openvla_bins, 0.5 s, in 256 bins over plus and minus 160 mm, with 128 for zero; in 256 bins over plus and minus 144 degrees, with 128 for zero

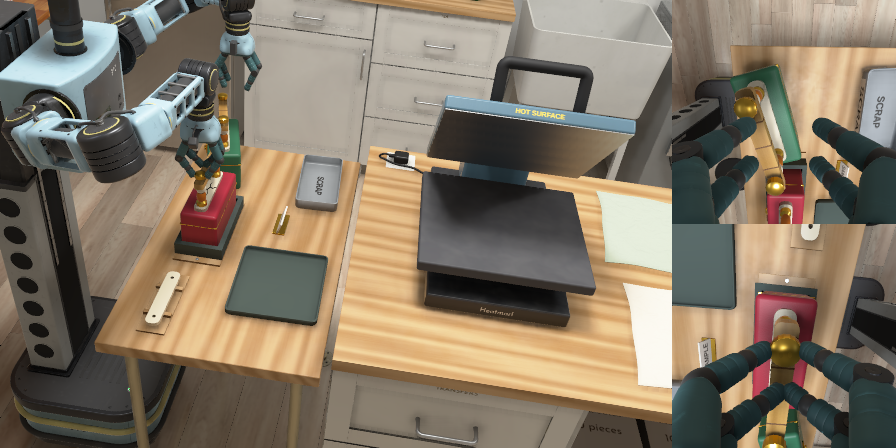R -296 -124 1547, -8 78 62, -100 -8 -3, 18, tips 19 -16 131, 19 19 131, -19 6 127, -19 -6 127. L -253 -368 1794, -9 79 61, 99 15 -5, 44, tips 19 30 131, 19 -30 131, -19 -30 131, -19 30 131. Base. Camera 1090, 9 -78 -61

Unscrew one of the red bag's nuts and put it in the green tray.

117 134 120 132 84 94 7 128 128 128 128 128 128 128 128 128 128 128 128 128 128 128 128 128 128 100 128 128 128 128 128 128 128 128 128 128 128 128 128 128 128
